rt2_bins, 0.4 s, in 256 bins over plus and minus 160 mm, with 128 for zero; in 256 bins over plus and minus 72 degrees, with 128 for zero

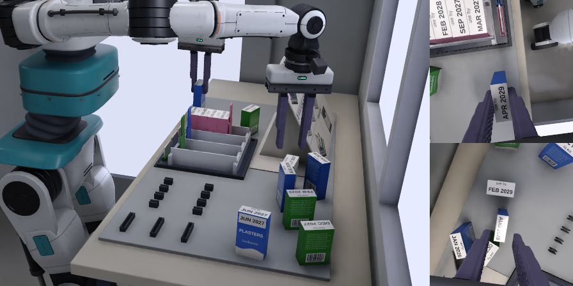R 610 -192 170, 0 0 -100, -97 -24 0, 38. L 335 232 123, 0 0 -100, -100 6 0, 23. Base. Camera 584 -1228 632, -12 90 -42, 99 15 5

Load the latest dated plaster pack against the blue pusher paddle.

0 128 128 128 128 128 128 180 105 83 155 132 120 127 213 128 128 128
